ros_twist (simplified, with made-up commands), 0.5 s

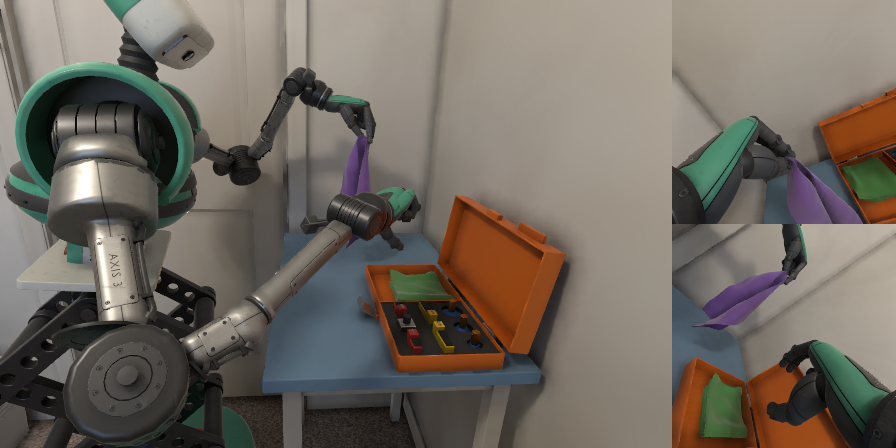R 522 -137 940, 63 31 -72, 39 68 63, 55, tips 15 12 124, 23 82 125, 6 82 126, -10 40 66, -21 39 59. L 545 118 1089, 33 -30 -89, -92 11 -38, 0, tips 15 -42 125, 24 -51 126, 6 -48 126, -10 -43 56, -22 -42 51. Base. Camera 187 -756 1175, 29 90 -31, 95 -30 3

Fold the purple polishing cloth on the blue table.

right_twist: {linear: {x: 0.000, y: 0.000, z: 0.000}, angular: {x: 0.00, y: 0.00, z: 0.00}}
right_gripper: {position: 0.055}
right_thumb: {thumb_x: 0.000, thumb_y: 0.000, thumb_z: 0.000}
right_index: {index_x: 0.000, index_y: 0.000, index_z: 0.000}
right_middle: {middle_x: 0.000, middle_y: 0.000, middle_z: 0.000}
right_ring: {ring_x: 0.000, ring_y: 0.000, ring_z: 0.000}
right_little: {little_x: 0.000, little_y: 0.000, little_z: 0.000}
left_twist: {linear: {x: 0.059, y: -0.057, z: 0.013}, angular: {x: -0.01, y: 0.01, z: 0.12}}
left_gripper: {position: 0.000}
left_thumb: {thumb_x: 0.000, thumb_y: 0.000, thumb_z: 0.000}
left_index: {index_x: 0.000, index_y: 0.000, index_z: 0.000}
left_middle: {middle_x: 0.000, middle_y: 0.000, middle_z: 0.000}
left_ring: {ring_x: 0.000, ring_y: 0.000, ring_z: 0.000}
left_little: {little_x: 0.000, little_y: 0.000, little_z: 0.000}
cmd_vel: {linear: {x: 0.000, y: 0.000}, angular: {z: 0.000}}
